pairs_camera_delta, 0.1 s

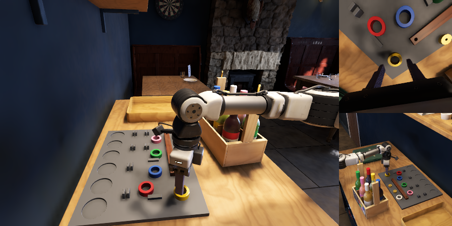R 38 187 476, -2 91 40, 34 -37 86, 60. Base. Camera 427, 2 -92 -40

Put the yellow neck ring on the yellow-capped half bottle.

position x=-3 y=+4 z=-2 rotation rx=+0.1 ry=+0.3 rz=-0.1 | base forward=+0 left=+0 turn_left=+0.0
